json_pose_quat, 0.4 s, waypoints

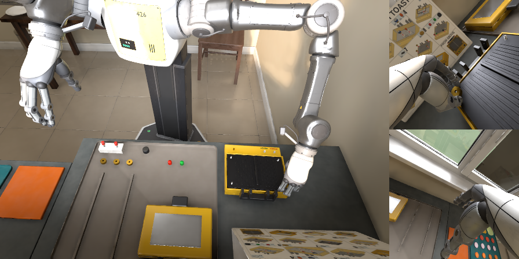R 562 38 442, 0 0 -100, 100 0 0, 104, tips 9 -10 133, 25 112 135, 7 113 135, -11 113 131. L 400 656 66, 0 0 -100, -100 9 0, 18, tips 15 -31 134, 26 -67 135, 6 -65 136, -11 -44 64. Base. Camera 856 468 836, -61 -20 -77, -30 95 0
{"right": {"position": [0.562, 0.038, 0.442], "rotation": [0.000, 0.707, 0.707, -0.001], "gripper": 0.104, "thumb": [0.009, -0.010, 0.133], "index": [0.025, 0.112, 0.135], "middle": [0.007, 0.113, 0.135], "ring": [-0.011, 0.113, 0.131]}, "left": {"position": [0.400, 0.656, 0.066], "rotation": [0.000, -0.675, 0.738, 0.000], "gripper": 0.018, "thumb": [0.015, -0.031, 0.134], "index": [0.026, -0.067, 0.135], "middle": [0.006, -0.065, 0.136], "ring": [-0.011, -0.044, 0.064]}, "base": [0.000, 0.000, 0.000]}

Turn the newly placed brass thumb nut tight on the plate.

{"right": {"position": [0.561, 0.038, 0.442]}, "left": {"position": [0.400, 0.655, 0.076], "rotation": [0.001, -0.848, 0.530, -0.003], "gripper": 0.021, "index": [0.025, -0.068, 0.135], "middle": [0.006, -0.067, 0.136], "ring": [-0.011, -0.044, 0.065]}}
